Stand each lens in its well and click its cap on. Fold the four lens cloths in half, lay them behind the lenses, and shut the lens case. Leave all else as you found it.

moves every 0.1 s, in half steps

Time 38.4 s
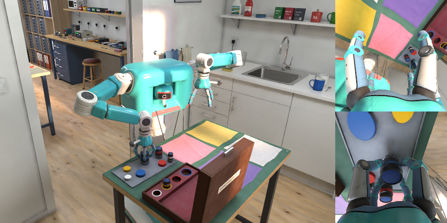C524 R476694554500600500494500600044t500471623i529500623m500529623r472500623e409616541 L548628588500600500551500414126t500573623i573500623m500427623r427500623e597584641

Rt500515493i476500489m500476489r524500489
Rt500515494i477500490
Rr523500490
Rm500477490
hold
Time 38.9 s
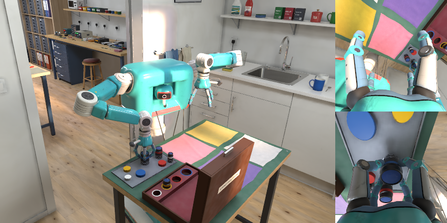C524 R476694554500600500494500600042t500472622i528500623m500528623r473500623e409617540 L548628588500600500551500414126t500573623i573500623m500427623r427500623e597584641

hold
hold
hold
hold
hold
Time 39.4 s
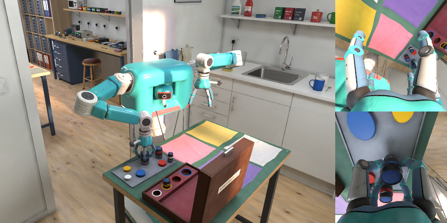C524 R476694554500600500494500600042t500472622i528500623m500528623r473500623e409617540 L548628588500600500551500414126t500573623i573500623m500427623r427500623e597584641

hold
R500480502
R500460500
R500444500
R502434500
